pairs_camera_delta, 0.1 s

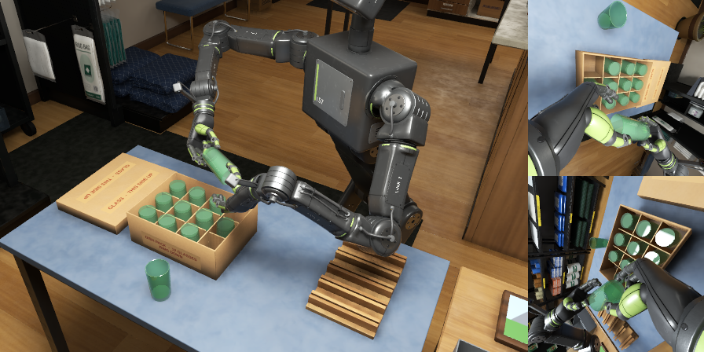R -148 -60 1294, 53 60 -61, -58 77 25, 27, tips 15 18 124, 15 76 125, 7 44 64, -10 41 57, -21 41 52. L -102 17 1206, -45 -46 76, 34 -88 -33, 77, tips 15 -1 125, 24 -93 126, 6 -92 125, -10 -40 64, -22 -39 58. Base. Camera 981, 3 -80 -60

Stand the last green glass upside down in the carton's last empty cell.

R: position x=+11 y=+7 z=-4 rotation rx=+7.1 ry=-8.1 rz=+4.6 grip=-15 thumb thumb_x=+2 thumb_y=+24 thumb_z=-6 index index_x=+3 index_y=-26 index_z=-6 middle middle_x=+0 middle_y=+1 middle_z=-1 ring ring_x=+0 ring_y=+0 ring_z=+0 little little_x=+0 little_y=+1 little_z=-1 | L: position x=-22 y=+25 z=-12 rotation rx=-11.9 ry=+4.6 rz=+4.2 grip=+1 thumb thumb_x=+0 thumb_y=+0 thumb_z=+0 index index_x=+0 index_y=+0 index_z=+0 middle middle_x=+0 middle_y=+0 middle_z=+0 ring ring_x=+0 ring_y=+0 ring_z=+1 little little_x=+1 little_y=+0 little_z=+0 | base forward=+0 left=+0 turn_left=+0.0
